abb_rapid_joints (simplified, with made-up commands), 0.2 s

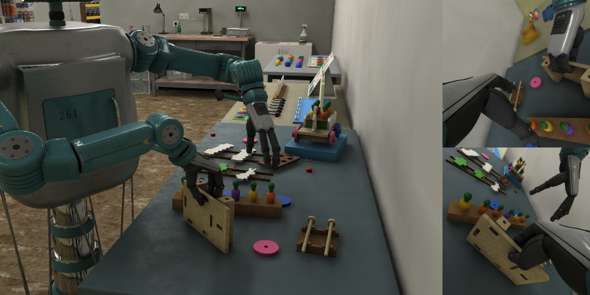R joints 66 6 -76 87 61 -60 -3, 428 120 949, 3 0 -100, 22 98 1, 4, tips 16 41 122, 24 60 125, 7 59 124. L joints 51 70 -47 120 66 -62 21, 461 290 1023, 0 0 -100, -91 42 0, 96, tips 15 12 123, 21 -106 124, 4 -106 125. Torso joints 362. Base. Camera 1097 -558 1403, -64 70 -32, 74 67 0
T_ROB_R: MoveAbsJ [65.7,6.5,-75.8,87.2,60.6,-60.5,-3.3], v10, fine, tool0;
T_ROB_R: g_MoveTo 3.9;
T_ROB_R: Set_thumb [16.4,40.7,121.8];
T_ROB_R: Set_index [23.9,60.0,124.6];
T_ROB_R: Set_middle [7.0,59.4,124.5];
T_ROB_L: MoveAbsJ [50.9,70.2,-47.4,119.6,65.9,-61.9,20.7], v10, fine, tool0;
T_ROB_L: g_MoveTo 96.0;
T_ROB_L: Set_thumb [15.2,12.0,123.1];
T_ROB_L: Set_index [21.2,-105.7,124.2];
T_ROB_L: Set_middle [4.1,-106.2,125.3];
Set_torso [361.6];
Set_base [0.0,0.0,0.0];

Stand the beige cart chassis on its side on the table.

T_ROB_R: MoveAbsJ [65.7,6.7,-75.8,87.5,60.6,-60.6,-3.2], v10, fine, tool0;
T_ROB_R: g_MoveTo 0.0;
T_ROB_R: Set_thumb [18.1,61.9,111.8];
T_ROB_R: Set_index [21.1,47.9,120.2];
T_ROB_R: Set_middle [5.5,46.5,118.2];
